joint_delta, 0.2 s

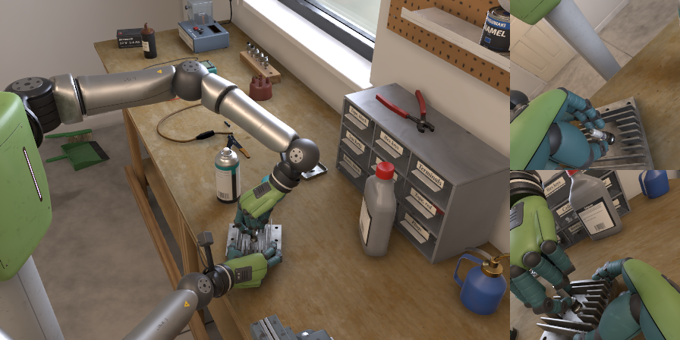R joints 57 20 -86 89 9 -16 128, 539 171 35, -11 91 -40, 99 12 1, 79, tips 15 2 124, 24 95 126, 6 96 125, -10 43 56, -22 42 51. L joints 90 33 -106 66 127 -97 -125, 537 214 62, 0 0 -100, 91 42 0, 16, tips 16 -31 124, 24 -61 125, 6 -63 125, -10 -42 58, -22 -41 53. Camera 682 -644 887, -13 79 -60, 99 16 -1

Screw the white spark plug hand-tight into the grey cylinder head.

R502500498499502500500485t500512500i500494501m498495500r500499500l500500500 L499582509574547648715501t499500500i500499500m500499500r500501504l500500503
